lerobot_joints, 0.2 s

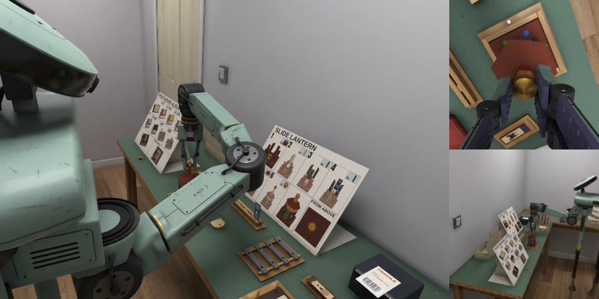R joints -9 106 -76 85 -75 105 -151, 543 436 982, 0 0 -100, -94 35 0, 22. Torso joints 600. Base. Camera 224 -448 1438, 42 82 -39, 90 -43 6
{"j1.pos": -9.3, "j2.pos": 106.3, "j3.pos": -76.2, "j4.pos": 85.0, "j5.pos": -74.5, "j6.pos": 104.7, "j7.pos": -151.2, "grip.pos": 18, "t1.pos": 600.3, "forward.pos": 0.0, "left.pos": 0.0, "turn_left.pos": 0.0}

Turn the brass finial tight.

{"j1.pos": -9.3, "j2.pos": 106.9, "j3.pos": -76.9, "j4.pos": 85.0, "j5.pos": -73.9, "j6.pos": 104.0, "j7.pos": -142.5, "grip.pos": 10, "t1.pos": 600.3, "forward.pos": 0.0, "left.pos": 0.1, "turn_left.pos": 0.0}
